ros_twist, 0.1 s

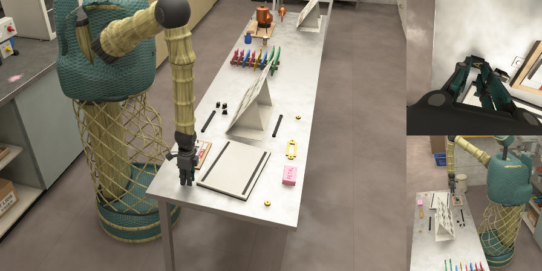R 461 -522 34, 0 0 -100, 14 99 0, 21. Base. Camera 733 -1677 1149, -14 79 -60, 99 17 -1

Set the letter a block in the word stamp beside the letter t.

twist: {linear: {x: -0.006, y: 0.028, z: 0.140}, angular: {x: 0.02, y: 0.00, z: 0.16}}
gripper: {position: 0.012}
cmd_vel: {linear: {x: 0.000, y: 0.000}, angular: {z: 0.00}}
